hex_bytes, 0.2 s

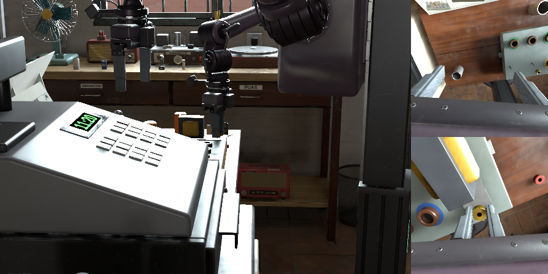R 34 481 1869, 1 100 0, 43 0 90, 20. L -154 248 1407, 0 100 0, 33 0 94, 110. Base. Camera 561, 0 26 97, 100 0 0

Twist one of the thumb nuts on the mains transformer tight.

80080180081680081DB6D800800800800800800000800800800
